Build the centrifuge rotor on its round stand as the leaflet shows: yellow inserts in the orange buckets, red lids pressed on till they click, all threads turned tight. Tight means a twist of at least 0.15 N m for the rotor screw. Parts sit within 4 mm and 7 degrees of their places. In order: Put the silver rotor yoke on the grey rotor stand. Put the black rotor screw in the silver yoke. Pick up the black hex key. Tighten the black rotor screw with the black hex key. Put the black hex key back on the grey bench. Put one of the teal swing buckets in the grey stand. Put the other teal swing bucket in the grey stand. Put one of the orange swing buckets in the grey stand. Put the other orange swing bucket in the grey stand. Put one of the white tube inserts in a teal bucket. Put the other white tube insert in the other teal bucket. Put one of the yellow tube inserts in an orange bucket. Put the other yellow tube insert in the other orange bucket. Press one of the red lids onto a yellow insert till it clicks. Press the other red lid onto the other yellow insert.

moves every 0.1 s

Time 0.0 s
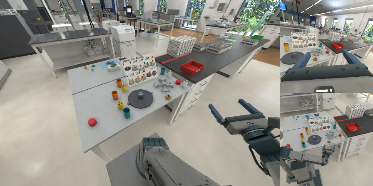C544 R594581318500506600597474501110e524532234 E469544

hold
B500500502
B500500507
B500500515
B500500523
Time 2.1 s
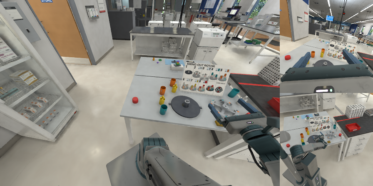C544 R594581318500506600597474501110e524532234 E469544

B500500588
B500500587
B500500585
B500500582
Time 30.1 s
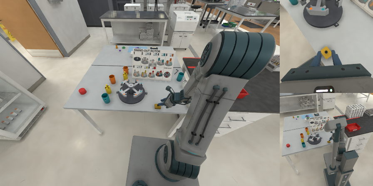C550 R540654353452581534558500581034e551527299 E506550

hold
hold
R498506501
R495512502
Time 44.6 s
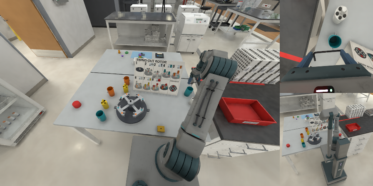C550 R617640396502600493404500471093e578557328 E506550

R474483464490517498500
R468487464488516498500
R461491466487515498500
R457495469486514499500
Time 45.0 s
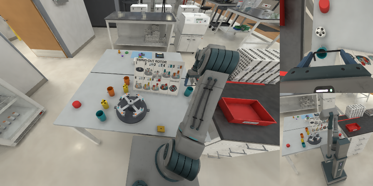C550 R603635381502597476400500494093e568547323 E506550

R455497472485514500500
R455499476485514501500
R454499480485514501500
R454499482485514502500
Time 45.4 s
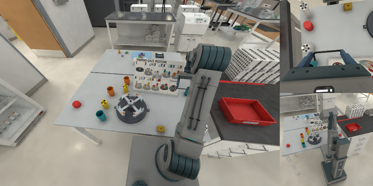C550 R584634372494590457401501515093e560544323 E506550

R453499484486514503500
R453499486486514504500
R453499488486514505500
R453499489486514506500
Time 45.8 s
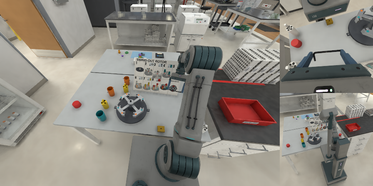C550 R565634366479579443406500535093e555546325 E506550

R453499490487514506500
R453499492487514506500
R453498493487514507500
R454499494487514508500
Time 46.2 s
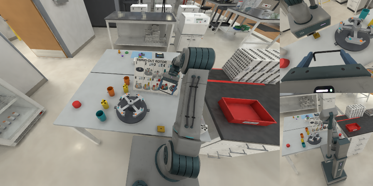C550 R545633362460565435415501553093e552548328 E506550

R454499495488514509500
R454499496489514509500
R453498496490514509500
R453498497490514510500
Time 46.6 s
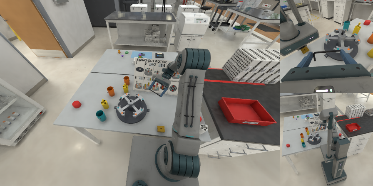C550 R525632361440548436427500569093e551550330 E506550

R454499498490514511500
R455499498491515511500
R454498498492515512500
R454498498492514512500
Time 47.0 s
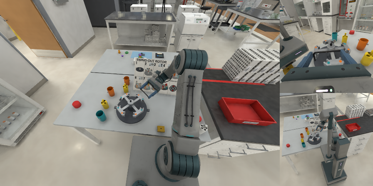C550 R506632360421529446443500582093e549551332 E506550

R455499499492514512500
R455499500493514512500
R457499499494514513500
R460501500495513512500
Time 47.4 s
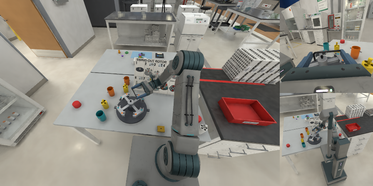C550 R488631359409508460460500592093e548554334 E506550

R469503500497511509500e494508507
R479505500498507506500
R489504500499504503500
hold
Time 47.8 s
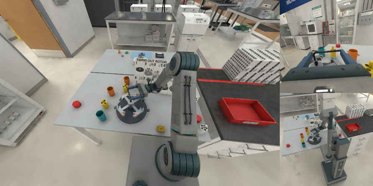C550 R480633360405500469469501595093e546557336 E506550

hold
hold
R501502501
R501503502
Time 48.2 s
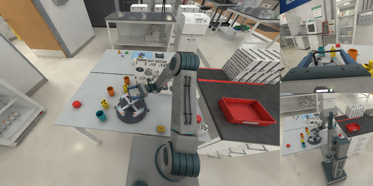C550 R480633360405500469469500595093e547557337 E506550

R500504502
R500503501
R499502500
R499501499
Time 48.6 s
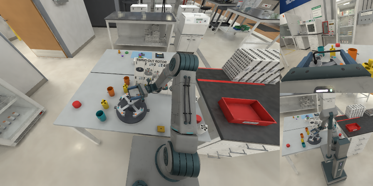C550 R480635360405500469469500595093e546558338 E506550

R499501499
R499502499
hold
R500502500
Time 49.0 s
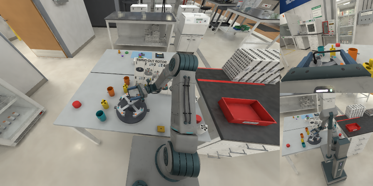C550 R479635360405500469469500595093e546558338 E506550

R501502500
R501502500
hold
hold
hold
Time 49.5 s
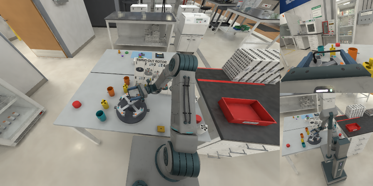C550 R480636360405500469469500595093e546559338 E506550

R503500501500505500500
R505500502500511500500
R507500502500516500500
R507500501501518500500
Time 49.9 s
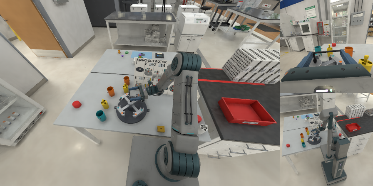C550 R481636361402500482482500598093e549556336 E506550

R507500501500517500500
R506500501500514500517
R504500501500508500500
hold
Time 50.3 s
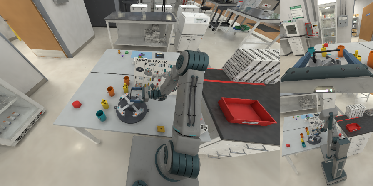C550 R483636361400500503503500600110e552553333 E506550

hold
R500500499500500500500
hold
hold
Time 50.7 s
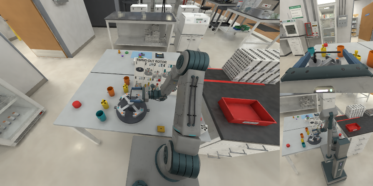C550 R484636361400500503503500600110e552553333 E506550

hold
R501496500500500497500
R502491500500500493500
R502486500500500487500
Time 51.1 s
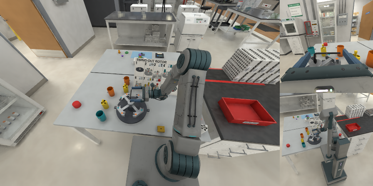C550 R484634361400505503503500600110e551550330 E506550

R502484500500500483500
R500485499499500481500
R497490498499500481500
R493495498500500480500
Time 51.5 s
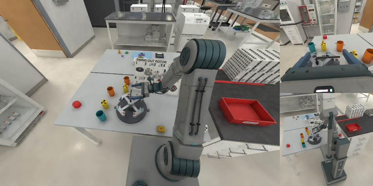C550 R484629360405530503503500600110e545536315 E506550

R491499498500500480500
R490501498499500480500
R489503497499500480460
R489503497500500480460
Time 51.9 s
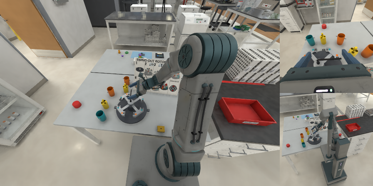C550 R480630359418557502503501600089e538529303 E506550

R490502497500500479460
R490502497499500479460
R490502497499500480460
R491502497500500480470
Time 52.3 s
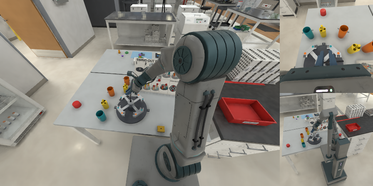C550 R476631358438578501503501600012e532526296 E506550

R491501497500500480500
R491500497500500480500
R492501498500501480500
R495505499499501479500
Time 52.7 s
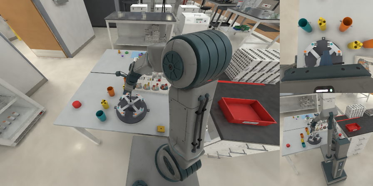C550 R472631357463593501503500600000e525526293 E506550

R498509501499501479500
R503515504499500480500
R507517506500500482500
R508516506500500486500
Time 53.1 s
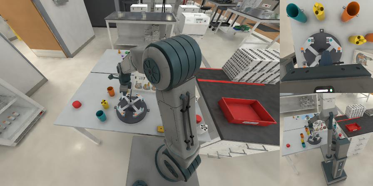C550 R473636359491600500503500600000e515529296 E506550

R510513506500500490500
R523507509
R538502511500500498500
R547500500
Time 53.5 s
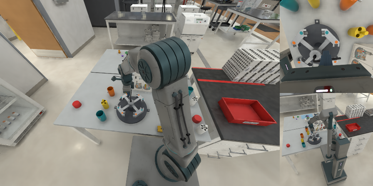C550 R482640362500600500503500600000e514531298 E506550

R544500485
R533499469
R520499459
R502499454
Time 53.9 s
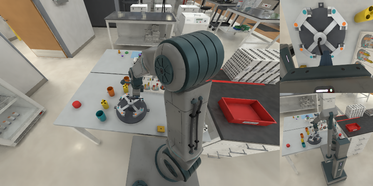C550 R496640351500600500503500600000e522525289 E506550

R485500456
R468500466
R458500479
R454500497
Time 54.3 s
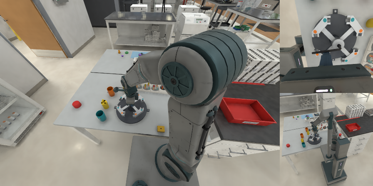C550 R485640337500600500503500600000e522523283 E506550

R456500514
R466501530
R479501541
R498500546
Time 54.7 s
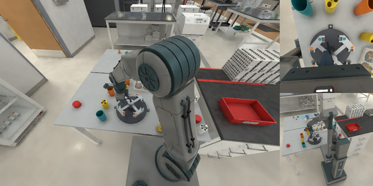C550 R471640348501600500503500600000e512529292 E506550

R515500545
R531500535
R541500522
R546499503
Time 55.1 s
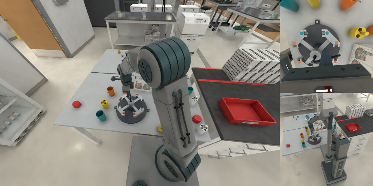C550 R482640362500600499503501600000e514531299 E506550

R545499487
R535499470
R522500460
R504500455
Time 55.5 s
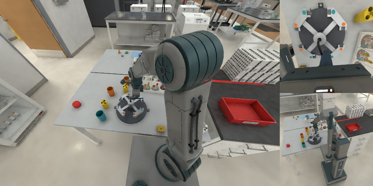C550 R496640352500600500503500600000e523525290 E506550

R488499455
R471499464
R459500477
R454501495
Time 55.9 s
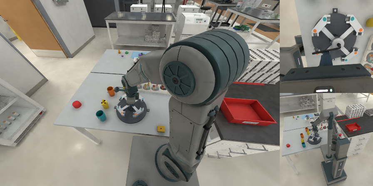C550 R486640337500600500503500600000e523523283 E506550

R455501511
R464500528
R476500540
R495500546
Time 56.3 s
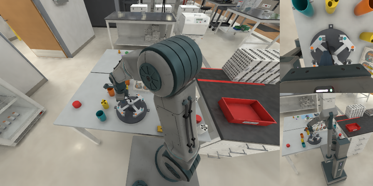C550 R471640347501600500503500600000e513528292 E506550

R513500545
R530500536
R537500525
R527500513
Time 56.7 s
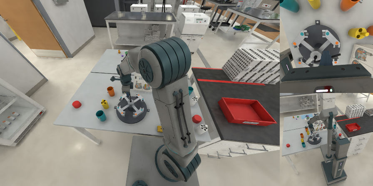C550 R481640362500600499503501600000e514531299 E506550

hold
hold
hold
hold
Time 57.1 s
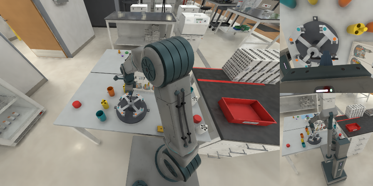C550 R483640363500600500503500600000e515531300 E506550

hold
R520500493
R539500485
R540500471
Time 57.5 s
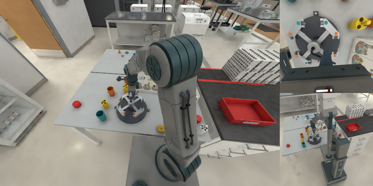C550 R491640360500600500503500600000e519528296 E506550

R526500461
R506500455
R490499455
R473500463
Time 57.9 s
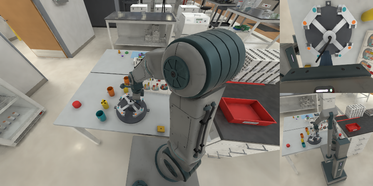C550 R495640343500600500503500600000e525523285 E506550

R461500475
R455501492
R455500508
R462500526
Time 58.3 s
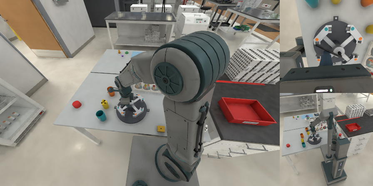C550 R478640338501600500503500600000e518525286 E506550

R474500538
R493501545
R509500545
R526500538
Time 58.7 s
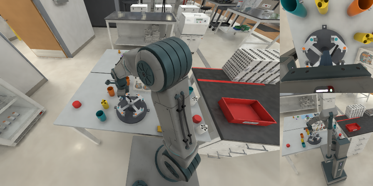C550 R473640356501600500503500600000e512531297 E506550

R538500527
R545499510
R546499493
R539499476
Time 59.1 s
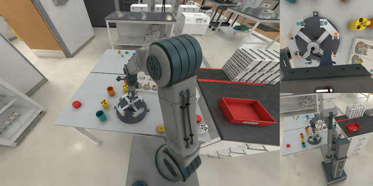C550 R490640361500600500503500600000e519529297 E506550

R528499464
R510500456
R493500454
R476500460
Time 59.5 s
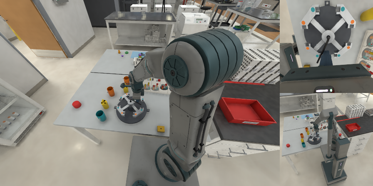C550 R496640344500600500503500600000e525523286 E506550

R463500471
R455500488
R454500505
R461500523
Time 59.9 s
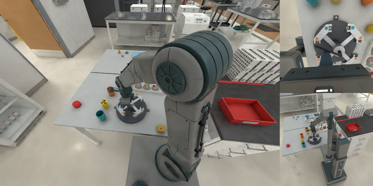C550 R479640338501600500503500600000e519525286 E506550

R471501536
R489501544
R505500546
R523499540
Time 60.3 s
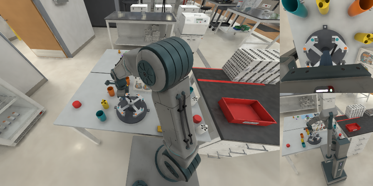C550 R473640355501600500503500600000e513530297 E506550

R536500530
R545500513
R547499497
R540499478
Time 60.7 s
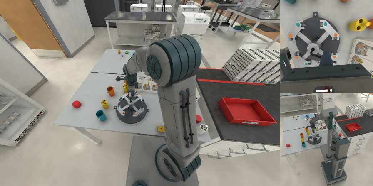C550 R490640361500600500503500600000e519529298 E506550

R530499465
R514500457
R497500454
R479500459
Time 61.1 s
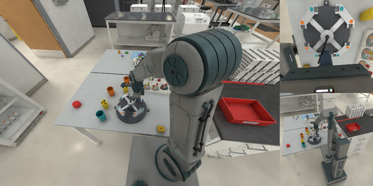C550 R496640345500600500503500600000e525523286 E506550

R465499468
R457500485
R454501502
R459501520
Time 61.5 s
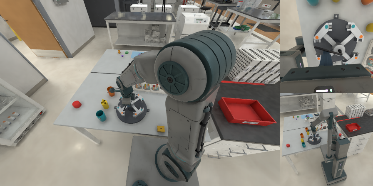C550 R480640338501600500503500600000e520524285 E506550

R468500533
R485500542
R501500546
R515500540
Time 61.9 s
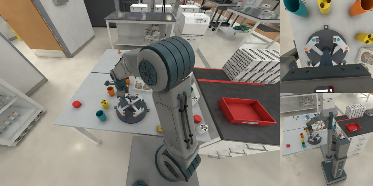C550 R472640354501600500503500600000e513530296 E506550

R522500530
R523499518
R521500510
R516500505
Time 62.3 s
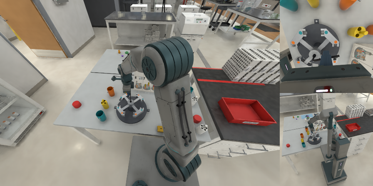C550 R481640363500600500503500600000e516531300 E506550

R511500502
hold
R503500500
R502500500
hold
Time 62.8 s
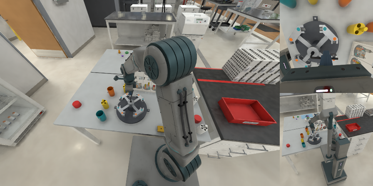C550 R484640363500600500503500600000e517531300 E506550

R503500500
R509500499
R516500498
R518500498
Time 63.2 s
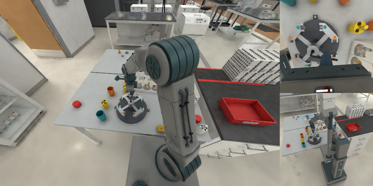C550 R486640363500600500503500600000e518530300 E506550

R516500498
R512500499
hold
R509500501
